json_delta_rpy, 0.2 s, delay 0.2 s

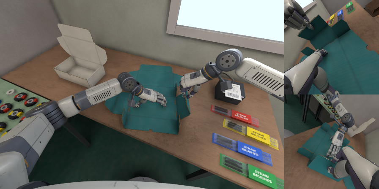R 492 -184 119, 0 -8 -100, 15 99 -8, 0, tips 15 37 124, 17 50 125, 7 44 63, -10 42 57, -22 41 52. L 504 -18 -3, 2 -2 -100, -10 99 -2, 96, tips 15 37 105, 21 -130 107, 4 -130 108, -12 -131 104, -31 -125 83. Base. Head 3 50. Camera 123 3 564, 64 3 -77, 5 -100 0

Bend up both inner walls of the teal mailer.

{"right": {"position": {"x": -2.1, "y": -22.1, "z": -10.5}}}
